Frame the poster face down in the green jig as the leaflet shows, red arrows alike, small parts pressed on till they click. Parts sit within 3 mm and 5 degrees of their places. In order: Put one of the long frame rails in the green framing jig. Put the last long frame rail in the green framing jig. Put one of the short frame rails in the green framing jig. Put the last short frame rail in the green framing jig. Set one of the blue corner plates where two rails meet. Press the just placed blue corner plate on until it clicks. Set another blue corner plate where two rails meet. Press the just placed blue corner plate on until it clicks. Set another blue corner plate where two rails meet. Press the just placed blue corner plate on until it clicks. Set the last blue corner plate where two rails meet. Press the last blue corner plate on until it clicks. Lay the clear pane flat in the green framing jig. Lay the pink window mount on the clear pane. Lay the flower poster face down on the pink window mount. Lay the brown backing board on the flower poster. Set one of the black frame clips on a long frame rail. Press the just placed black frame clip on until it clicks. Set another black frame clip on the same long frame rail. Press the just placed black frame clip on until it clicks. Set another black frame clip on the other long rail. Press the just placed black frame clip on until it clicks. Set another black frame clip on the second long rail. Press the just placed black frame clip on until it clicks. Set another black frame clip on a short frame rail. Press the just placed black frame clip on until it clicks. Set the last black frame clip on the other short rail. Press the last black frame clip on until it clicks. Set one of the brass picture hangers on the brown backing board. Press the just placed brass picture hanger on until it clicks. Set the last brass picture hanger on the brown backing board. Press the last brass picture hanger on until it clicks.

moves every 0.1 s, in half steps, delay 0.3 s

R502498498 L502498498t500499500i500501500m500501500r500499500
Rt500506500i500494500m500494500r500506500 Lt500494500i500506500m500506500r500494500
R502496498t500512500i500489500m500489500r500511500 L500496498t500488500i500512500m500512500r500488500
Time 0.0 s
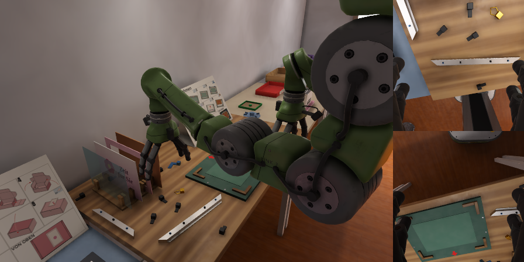C526 R564606431500600500425500434126t518426647i518574647m482574647r482426647e621571387 L466612416500600500575500566126t518574647i518426647m482426647r482574647e516565358

Rt500511500i500489500m500489500r500511500 L500496498t500489500i500512500m500512500r500488500
Rt500509499i500489499m500489499r500511499 Lt500491500i500511500m500511500r500489500
Rt500506500i500489500m500489500r500511500 L502498498t500494500i500511500m500511500r500489500
Rt500505500i500489500m500489500r500511500 Lt500495500i500511500m500511500r500489500
Rt500506500i500488500m500488500r500512500 Lt500495500i500511500m500511500r500489500
Rt500507500i500489500m500489500r500511500 Lt500493500i500511500m500511500r500489500
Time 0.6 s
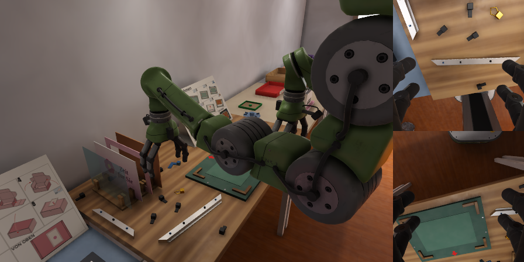C526 R564605431500600500425500434103t518440647i518559647m482559647r482441647e621570387 L466612416500600500575500566103t518560647i518441647m482441647r482559647e516565358

Rt500508500i500489500m500489500r500511500 Lt500492500i500511500m500511500r500489500
R503498496t500508500i500488500m500488500r500512500 L503498496t500492500i500511500m500511500r500489500
Rt500508500i500488500m500488500r500512500 Lt500491500i500512500m500512500r500488500
Rt500509500i500488500m500488500r500512500 Lt500491500i500512500m500512500r500488500
Rt500509500i500495500m500495500r500505500 L502498498t500491500i500506500m500506500r500494500
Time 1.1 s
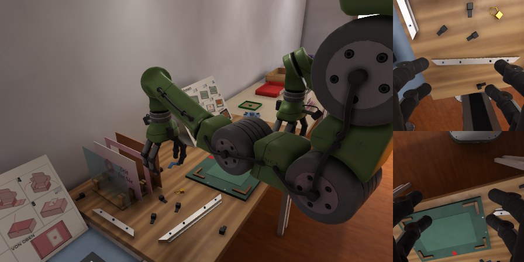C526 R564605431500600500425500434077t518450647i518543647m482543647r482457647e621570387 L466612416500600500575500566077t518550647i518457647m482457647r482543647e516564358

Rt500511500i500495500m500495500r500505500 Lt500490500i500506500m500506500r500494500
Rt500512500i500496500m500496500r500504500 Lt500488500
Rt500505499i500490498m500490498r500510498 Lt500494499i500511498m500511498r500489498
Rt500518495i500471490m500471490r500529490 Lt500481495i500529490m500529490r500471490
Rt500503500i500501500m500501500r500499500 Lt500497500i500499500m500499500r500501500
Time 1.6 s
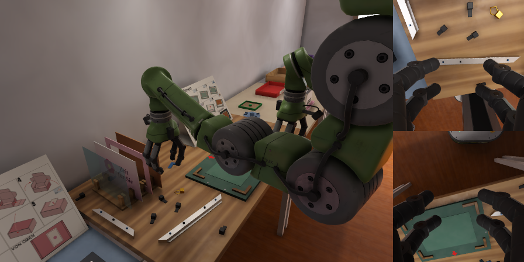C526 R564605431500600500425500434050t518464647i518531647m482531647r482469647e621570387 L467611416500600500575500566050t518536647i518470647m482470647r482530647e516564358

Ri500507502m500507502r500493502 Li500492502m500492502r500508502 B503496502
B509488507
B516478513
B522469519
B528461523
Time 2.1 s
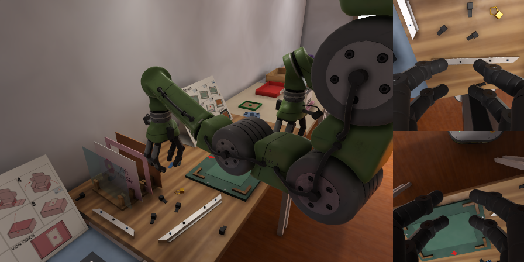C526 R564605431500600500425500434034t518473646i518524646m482524646r482476646e621570387 L466611416500600500575500566034t518526646i518476646m482476646r482524646e516564359

Ri500501500m500501500r500499500 B533455526
B537452529
B538449531
B538449531
B537451530
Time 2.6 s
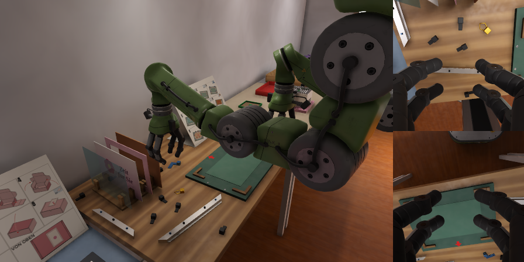C526 R562605453500600500431500428039t518472647i518528647m482528647r482472647e622570411 L466611430500600500569500572039t518528647i518472647m482472647r482528647e519564374

B535455528
B530460524
B524467520
B518475515
B511484510
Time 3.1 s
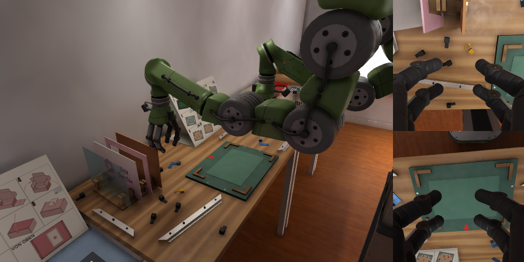C526 R555605482500600500439500420040t518472647i518528647m482528647r482472647e620570446 L462612448500600500561500580039t518528647i518472647m482472647r482528647e521564398

hold
hold
hold
hold
hold
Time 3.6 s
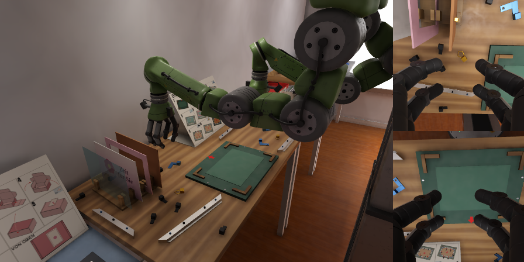C526 R552605491500600500443500418040t518472647i518528647m482528647r482472647e618570462 L461612454500600500557500582039t518528647i518472647m482472647r482528647e522565408

hold
hold
hold
hold
hold
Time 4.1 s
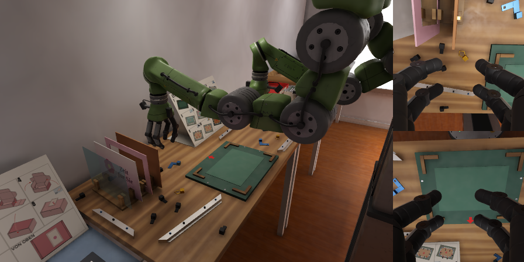C526 R552605490500600500443500418040t518472647i518528647m482528647r482472647e617570461 L460612453500600500557500582039t518528647i518472647m482472647r482528647e522564409

R497514506500508500500 L511508484500486500500
R491536519500516500500 L522522469500468500500
R486562534500526500500e478546510 L538542448498446500500e515518484
R485582548502532500500 L549556429498428502500
R499592563502526500500 L557570419498418502500
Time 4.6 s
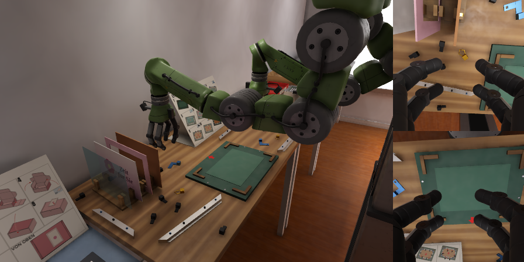C526 R551608492500600500439500421040t518472647i518528647m482528647r482472647e617571462 L462613451500600500551500586039t518528647i518472647m482472647r482528647e523565408

R516588570502518500500e492538509 L560576415498414500500
R537580578502518500500 L559582417496416499500
R554570583502522502500 L556586423496420499500
R558560583502528502500 L549586431496428499500
R557554581502530502500 L543580439498436498500
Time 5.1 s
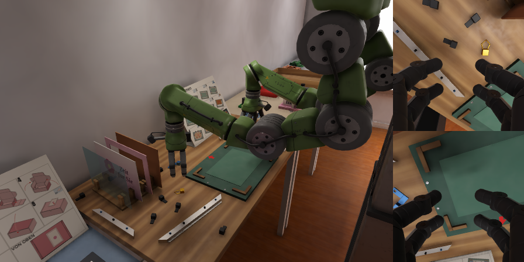C526 R551630507502600500423501436040t518472647i518528647m482528647r482472647e612584465 L476631431500600499482501598039t518528647i518472647m482472647r482528647e539579394

R544540563502522500500 L530560457498454498500
R530524540502510500500 L517538475498472500500
R515510519502504500500 L508518487
hold
L502500498500500500500
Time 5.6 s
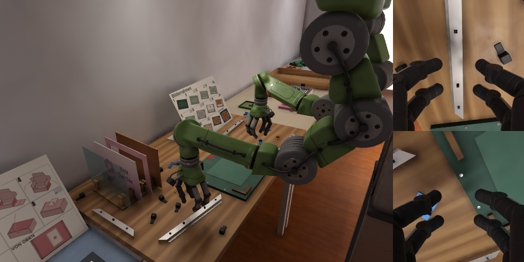C526 R564644527500600499411500454040t518472647i518528647m482528647r482472647e612590468 L487651415503600498432504573039t518528647i518472647m482472647r482528647e554590384

R502498498
L500502500t500497500i500503500m500503500r500497500
L500518500t500496499i500505499m500505499r500495499
L500534502t500489497i500516496m500516496r500484496
L500538502t500497499i500504499m500504499r500496499
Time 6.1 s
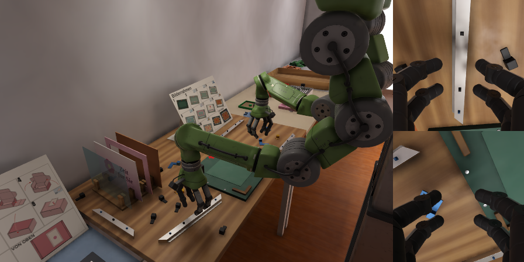C526 R565645529500600500410500455040t518472647i518528647m482528647r482472647e612591468 L487652414503600498430504571039t518528647i518472647m482472647r482528647e555591383

L500536500t500500501i500500501m500500501r500500501
L500530498t500499502i500500502m500500502r500500502
L500522498
R502500498 L502512498t500495500i500504500m500504500r500496500
L502506498t500494500i500505500m500505500r500495500
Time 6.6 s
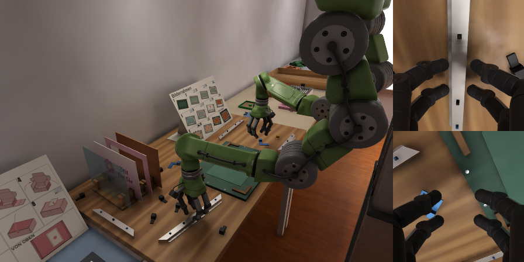C526 R565645529500600500410500455040t518472647i518528647m482528647r482472647e612591468 L487661415503600497430504571027t518522646i518479646m482479646r482521646e555593384

Lt500495500i500505500m500505500r500495500
Lt500499500i500501500m500501500r500499500
Lt500492496i500512495m500512495r500489495
Lt500484492i500524489m500524489r500477489
Lt500477489i500531483m500531483r500469483
Lt500479489r500470484
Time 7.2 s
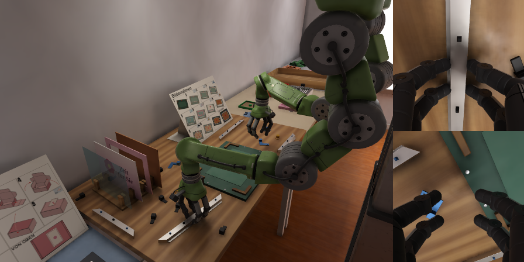C526 R565646529500600500410500455040t518472647i518528647m482528647r482472647e612591468 L487664415503600497430504571017t518516647i518483647m482483647r482517647e554594384

hold
hold
L502484500t500480490
L502468500
L502450502
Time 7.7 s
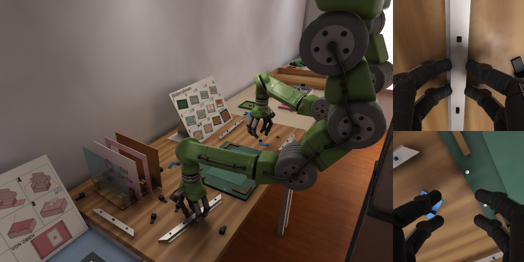C526 R565646529500600500410500455040t518472647i518528647m482528647r482472647e612591468 L487664415503600497430504571014t518515646i518485646m482485646r482515646e555594383

L505436509
L511436532498498500500
L519446556498496500500
L524460581500494500500
L529474601500494498500
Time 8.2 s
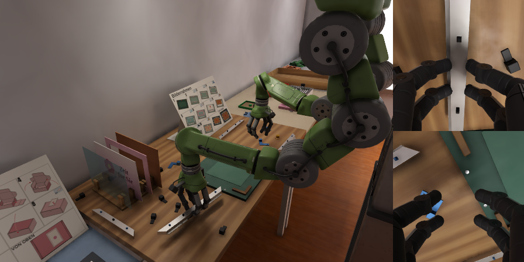C526 R565646529500600500410500455040t518472647i518528647m482528647r482472647e612591468 L487654416502600498430503571014t518515646i518485646m482485646r482515646e555592383

L533482609500494498500
L535486612502494500500
L535490612502494500500
L535494610502494498500
L535500610502492498500
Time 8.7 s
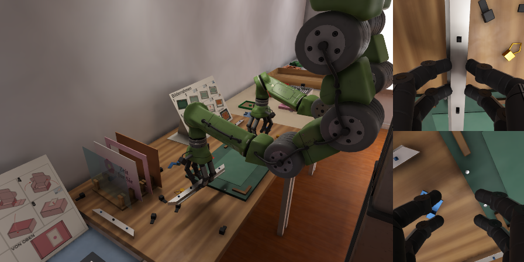C526 R565646529500600500410500455040t518472647i518528647m482528647r482472647e612591468 L494644439503600496426505567014t518515646i518485646m482485646r482515646e549590390

L533504611502492500500
L533508611502494500500
L533510611502494498500
L533516609502494498500
L530520605504494501500
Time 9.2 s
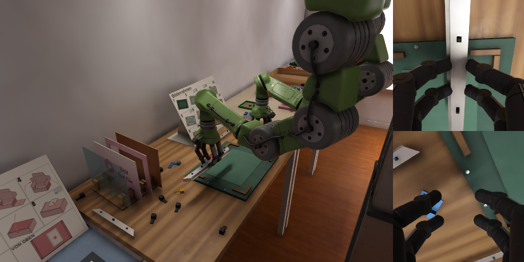C526 R565646529500600500410500455040t518472647i518528647m482528647r482472647e612591468 L503644470503600496422505562014t518515646i518485646m482485646r482515646e543588408

L527526588504494501500
L521530567504494501500
L512530537
L504522513
L500512500
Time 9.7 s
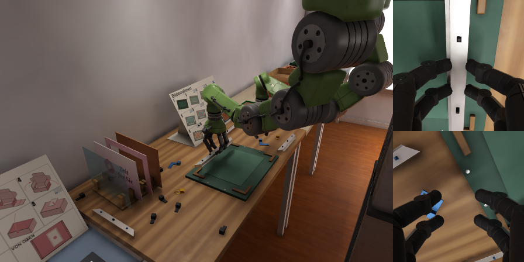C526 R565646529500600500410500455040t518472647i518528647m482528647r482472647e612591468 L511649499504600496419505558014t518515646i518485646m482485646r482515646e539580430

hold
hold
hold
hold
hold
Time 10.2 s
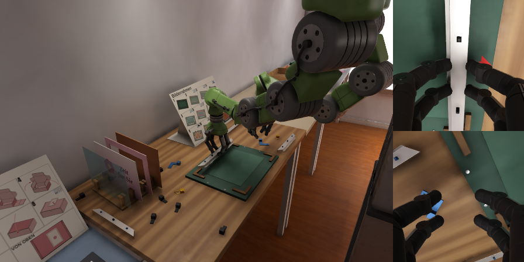C526 R565646529500600500410500455040t518472647i518528647m482528647r482472647e612591468 L513654504503600498418504557014t518515646i518485646m482485646r482515646e539578435

L498498498
L496498497
hold
hold
hold
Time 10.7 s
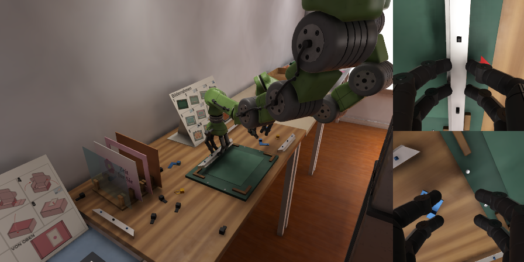C526 R565646529500600500410500455040t518472647i518528647m482528647r482472647e612591468 L512654504503600498418504557014t518515646i518485646m482485646r482515646e539578435

L499510494497500504500
L500520490497502506500
L501520492497502504500
L501518496498500502500
L501510504
L503504507502500500500
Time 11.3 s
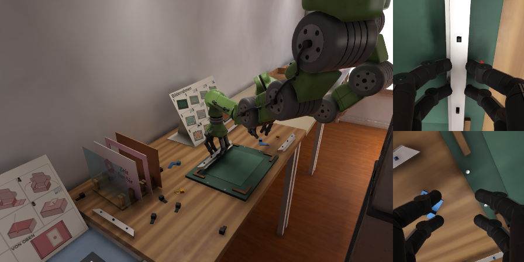C526 R565646529500600500410500455040t518472647i518528647m482528647r482472647e612591468 L512656503501600496418503557014t518515646i518485646m482485646r482515646e539578435

L499504504504500499500
L499510496505500497500t500485493i500523489m500523489r500477489
L499508496t500495498i500508497m500508497r500492497
L499504494502500498500t500501500i500499500m500499500r500501500
Lt500501500m500499500r500501500
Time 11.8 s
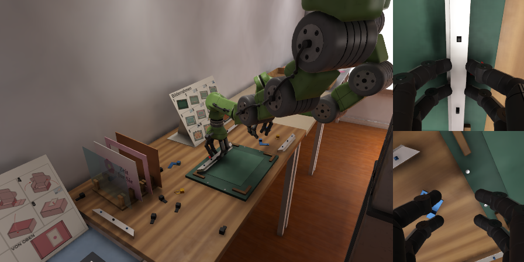C526 R565646529500600500411500455040t518472647i518528647m482528647r482472647e612591468 L512660504501600496418503557014t518515646i518485646m482485646r482515646e539577437

Lt500501500i500498500m500499500r500501500
L501500496t500502500i500498500m500498500r500502500
Lt500504500i500495500m500495500r500504500
Lt500505500m500495500r500505500
hold
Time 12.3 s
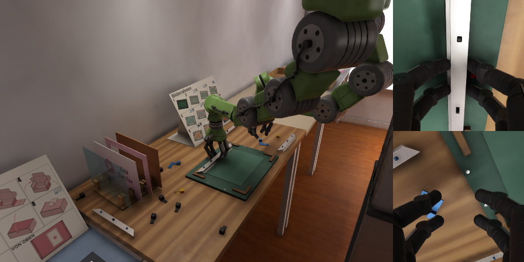C526 R565646529500600500410500455040t518472647i518528647m482528647r482472647e612591468 L512661504502600498418503558018t518517646i518483646m482483646r482517646e538578436

R498490502 L500490498
R493480507 L500476498i500499500
R485462516 L497456495
R477442526 L490434488500496500500
R472426534 L475416479500492500500
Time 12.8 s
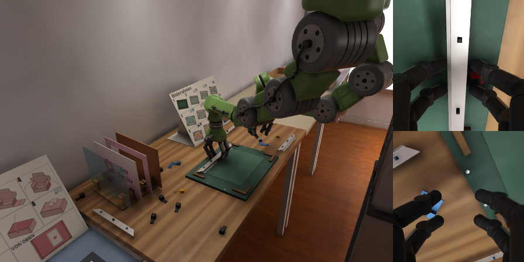C526 R565645529500600500410500455040t518472647i518528647m482528647r482472647e612591469 L512661504502600498418503558028t518522646i518478646m482478646r482522646e538578436

R471424536 L460406471500490500500
R474434530 L450402463500488500500
R482454521 L444400460498486500500
R490472510 L441400457498484500500
R497488504 L437402456498484500500
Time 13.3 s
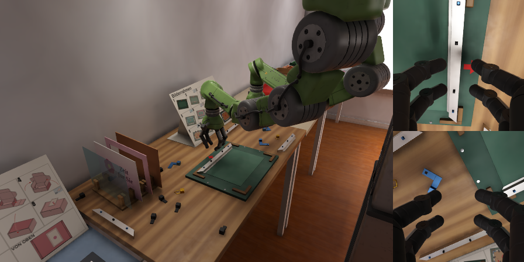C526 R559630537500600500411500455040t518472647i518528647m482528647r482472647e605584478 L506642501502600499416502554029t518523646i518478646m482478646r482523646e538578431

R500496498 L437408454498484500500
L437414454498484500500
L446428460498486500500
L462448471498490500500
L478470484498494500500
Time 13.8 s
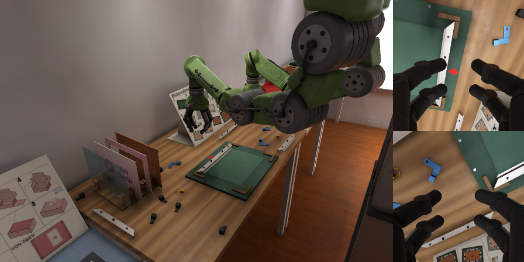C526 R556623541500600500410500455040t518472647i518528647m482528647r482472647e601580482 L490616490502600500409502541029t518523646i518477646m482478646r482523646e530570427

L491488492
hold
hold
hold
hold
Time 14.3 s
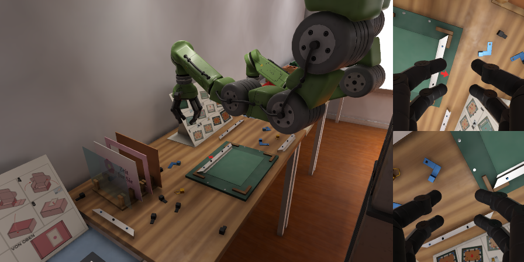C526 R556623541500600500410500455040t518472647i518528647m482528647r482472647e602580482 L481604484503600499406503533029t518523646i518477646m482478646r482523646e525563425

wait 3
R501502496 L502502498
R501512496e498514502 L502512498e500512500
R500526498e497530504 L501526496e498528502
R500540498e497544504 L501542496e498544502
R500550498e498550502 L500550498e498552502
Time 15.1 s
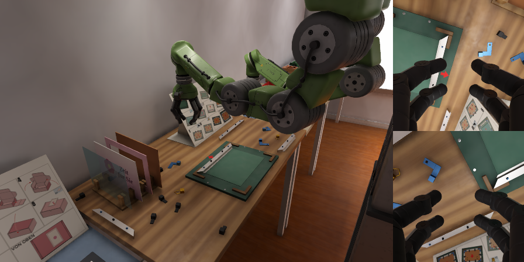C526 R556623541500600500410500455040t518472647i518528647m482528647r482472647e602581482 L481605484503600499406503533029t518523646i518477646m482478646r482523646e525563426

R500556498e500554500 L500558498e498556500
R500552498e500550502 L500552498e498550500
R500544498e498546502 L503544496e498546500
R503544496e498544502 L503542496e498544500
R503540496e498542502 L503542496e498542502
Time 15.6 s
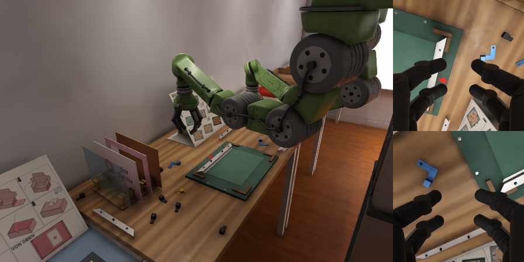C526 R556636540500600500411500455040t518472647i518528647m482528647r482472647e602592482 L481617484503600499406503533029t518523646i518477646m482478646r482523646e526575425

R500538498e498540502 L500538498e498540502
R500534498e498538502 L500534498e498538502
R500526498e497532504 L500524498e495532503
Re497520504 L501510496e498516502
Le498504502
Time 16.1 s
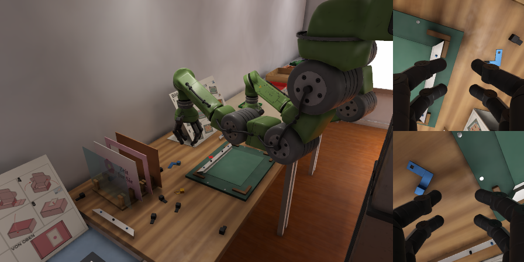C526 R556648541500600500410500455040t518472647i518528647m482528647r482472647e602604482 L481629484503600499406503533029t518523646i518477646m482478646r482523646e526587425

hold
R503500496
hold
R500500500500498500500
R497496508500488500500
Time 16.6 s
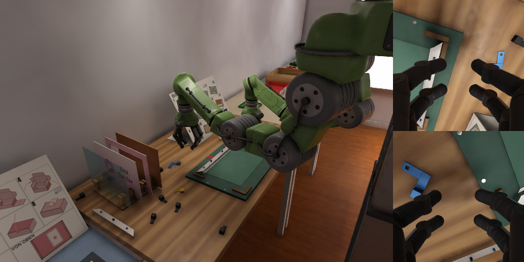C526 R556651541500600500410500455040t518472647i518528647m482528647r482472647e601609482 L481632483502600499406503533029t518523646i518477646m482478646r482523646e525591426

R493494517500474500500
R486488532502452500500
R481486547502432498500
R478486557502422498500
R475486559502416500500
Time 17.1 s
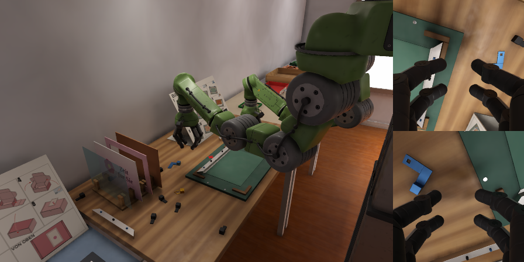C526 R555651543500600500415500447040t518472647i518528647m482528647r482472647e600608484 L481633483502600499406503533029t518523646i518477646m482478646r482523646e525591426

R477490561502414500500
R477494561504414501500
R477496561504414501500
R477500561504412503500
R475504561504412503500
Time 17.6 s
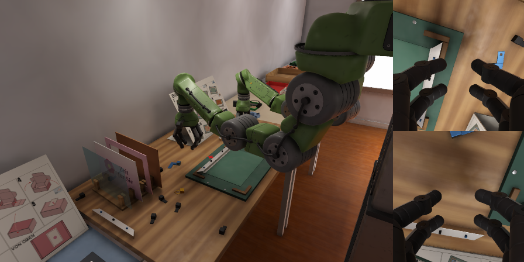C526 R549648558501600500473501404040t518472647i518528647m482528647r482472647e592600496 L481633483502600499406503533029t518523646i518477646m482478646r482523646e525591425

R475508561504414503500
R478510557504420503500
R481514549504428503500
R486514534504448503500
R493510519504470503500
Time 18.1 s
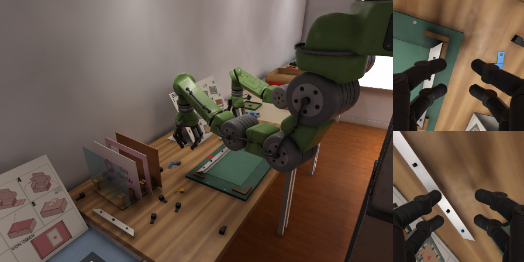C526 R542649576499600502552502415040t518472647i518528647m482528647r482472647e585591510 L481633483502600499406503533029t518523646i518477646m482478646r482523646e526591425

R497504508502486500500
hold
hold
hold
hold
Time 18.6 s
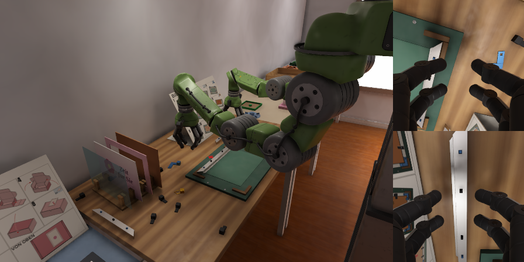C526 R538652585497600502583503444040t518472647i518528647m482528647r482472647e581585518 L481633484502600499406503533029t518523646i518477646m482478646r482523646e526591425

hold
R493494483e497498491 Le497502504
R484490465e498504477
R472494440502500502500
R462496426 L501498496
